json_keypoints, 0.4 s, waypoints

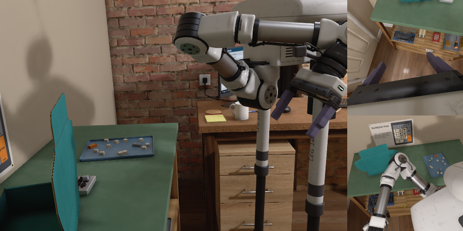R 364 354 242, 60 -3 -80, 5 -100 8, 110. Base. Camera 832 965 475, -29 -92 -27, -95 31 -5
{"arm": {"points": [292.4, 357.5, 338.0, 360.5, 418.4, 236.6, 367.3, 289.0, 246.7]}, "base": [0.0, 0.0, 0.000]}

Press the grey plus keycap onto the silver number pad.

{"arm": {"points": [416.9, 270.8, 335.0, 489.4, 327.7, 234.3, 487.0, 198.0, 243.2]}}
